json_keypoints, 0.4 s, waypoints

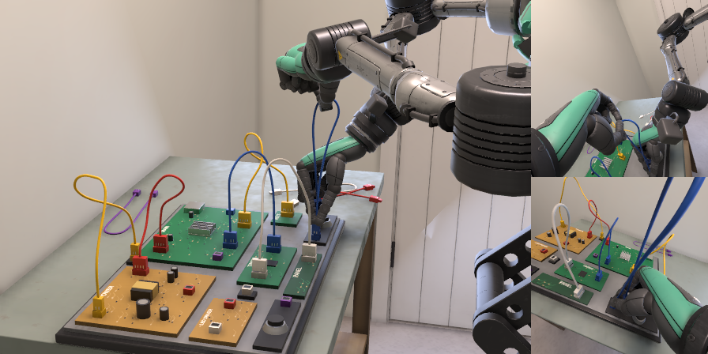R 399 45 62, 0 39 -92, 100 2 1, 0, tips 19 40 125, 17 50 125, 6 44 64, -10 41 57, -22 41 52. L 399 48 247, 7 -51 -86, -55 70 -46, 0, tips 17 -40 107, 19 -52 108, 7 -44 67, -10 -41 60, -21 -40 54. Base. Camera 185 1162 514, 24 -91 -32, -97 -26 0
{"right": {"points": [398.9, -2.5, 172.0, 389.2, 44.6, 61.6, 409.2, 45.0, 61.8], "thumb": [19.1, 40.0, 125.5], "index": [17.2, 49.6, 125.1], "middle": [6.3, 43.9, 63.9], "ring": [-9.8, 41.1, 57.4], "little": [-21.7, 40.6, 51.6]}, "left": {"points": [391.0, 108.9, 349.9, 394.0, 54.6, 242.5, 405.0, 40.7, 251.7], "thumb": [17.3, -39.6, 106.9], "index": [19.1, -52.1, 107.6], "middle": [6.6, -44.2, 66.9], "ring": [-9.9, -41.4, 59.6], "little": [-21.3, -40.4, 54.0]}, "base": [0.0, 0.0, 0.000]}

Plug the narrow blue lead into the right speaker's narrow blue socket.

{"right": {"points": [399.9, -3.5, 153.5, 389.8, 41.7, 42.4, 409.8, 41.8, 42.4], "thumb": [19.5, 77.2, 106.0], "index": [23.7, 17.2, 105.8], "middle": [6.3, 44.4, 63.3], "ring": [-9.9, 41.6, 56.6], "little": [-21.4, 40.7, 51.4]}, "left": {"points": [396.7, 109.5, 349.1, 398.2, 54.8, 241.8, 409.1, 40.8, 251.0], "thumb": [18.0, -43.8, 104.1], "index": [20.1, -49.0, 105.9], "middle": [6.6, -44.2, 67.2], "ring": [-10.0, -41.3, 59.6], "little": [-21.5, -40.4, 53.2]}, "base": [-0.2, 0.0, 0.000]}
